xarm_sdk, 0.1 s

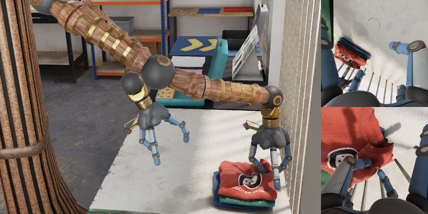R 810 -459 78, 4 -4 -100, 97 -25 5, 33, tips 0 -26 178, 146 0 157, 0 26 178, -145 0 158. L 465 -305 145, 44 -14 -88, -79 41 -46, 119, tips 0 69 179, 146 0 157, 0 -70 178, -146 0 158. Base. Camera 196 -1727 911, 15 91 -39, 98 -18 -3
right.set_servo_cartesian([809.6, -459.0, 77.6, 177.3, 1.4, 75.4])
right.set_gripper_position(142)
right.move_thumb(0.0, -26.0, 178.3)
right.move_index(146.2, 0.1, 157.4)
right.move_middle(0.0, 26.3, 178.3)
right.move_ring(-145.1, 0.0, 158.4)
left.set_servo_cartesian([465.5, -304.6, 144.6, -152.4, 3.8, -115.2])
left.set_gripper_position(519)
left.move_thumb(0.0, 69.3, 178.8)
left.move_index(146.5, -0.1, 157.1)
left.move_middle(-0.1, -69.6, 178.5)
left.move_ring(-146.0, -0.2, 157.7)
base.move(0.0, 0.0, 0.0)

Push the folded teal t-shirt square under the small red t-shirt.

right.set_servo_cartesian([810.5, -459.6, 86.9, 177.2, 1.4, 75.4])
right.set_gripper_position(141)
right.move_index(146.1, 0.1, 157.5)
right.move_middle(0.1, 26.1, 178.4)
right.move_ring(-145.4, 0.0, 158.2)
left.set_servo_cartesian([465.4, -304.7, 144.6, -152.4, 3.8, -115.2])
left.set_gripper_position(520)
left.move_thumb(0.0, 69.6, 178.8)
left.move_index(146.4, -0.1, 157.2)
left.move_middle(-0.1, -70.0, 178.5)
left.move_ring(-145.9, -0.1, 157.7)
